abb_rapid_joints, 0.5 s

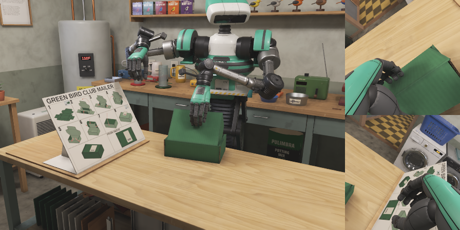R joints 53 72 -32 121 66 -79 49, 482 -274 308, 7 16 -99, 99 -10 5, 29, tips 15 25 125, 21 69 125, 5 69 126, -12 69 122, -27 71 110. L joints 59 13 -56 91 32 -97 55, 514 -11 155, -20 -1 -98, -98 -1 20, 80, tips 15 1 124, 21 -93 125, 4 -94 125, -13 -94 122, -27 -93 108. Torso joints 313. Base. Camera 1714 305 522, -91 -32 -28, -34 94 0
T_ROB_R: MoveAbsJ [53.0,72.2,-31.6,121.4,66.1,-78.9,49.5], vmax, fine, tool0;
T_ROB_R: g_MoveTo 28.9;
T_ROB_R: Set_thumb [14.9,25.1,124.7];
T_ROB_R: Set_index [20.9,68.8,125.3];
T_ROB_R: Set_middle [4.5,69.0,125.6];
T_ROB_R: Set_ring [-12.3,69.0,121.7];
T_ROB_R: Set_little [-27.2,71.5,109.6];
T_ROB_L: MoveAbsJ [58.9,13.3,-56.0,90.7,32.2,-97.1,55.4], vmax, fine, tool0;
T_ROB_L: g_MoveTo 79.6;
T_ROB_L: Set_thumb [14.8,1.0,123.9];
T_ROB_L: Set_index [20.8,-93.4,125.0];
T_ROB_L: Set_middle [4.3,-93.9,125.2];
T_ROB_L: Set_ring [-12.6,-93.7,121.7];
T_ROB_L: Set_little [-27.1,-93.3,107.7];
Set_torso [313.5];
Set_base [0.0,0.0,0.0];

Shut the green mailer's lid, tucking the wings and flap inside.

T_ROB_R: MoveAbsJ [63.4,67.4,-31.7,112.3,74.2,-91.4,25.4], vmax, fine, tool0;
T_ROB_R: g_MoveTo 28.8;
T_ROB_R: Set_ring [-12.2,69.0,122.0];
T_ROB_R: Set_little [-27.1,71.6,109.7];
T_ROB_L: MoveAbsJ [58.6,12.9,-56.0,88.9,32.6,-96.3,54.8], vmax, fine, tool0;
T_ROB_L: g_MoveTo 65.8;
T_ROB_L: Set_thumb [15.0,-1.5,124.2];
T_ROB_L: Set_index [20.6,-92.8,125.8];
T_ROB_L: Set_middle [4.3,-93.4,124.8];
T_ROB_L: Set_ring [-12.9,-94.1,121.5];
T_ROB_L: Set_little [-27.3,-95.0,107.5];
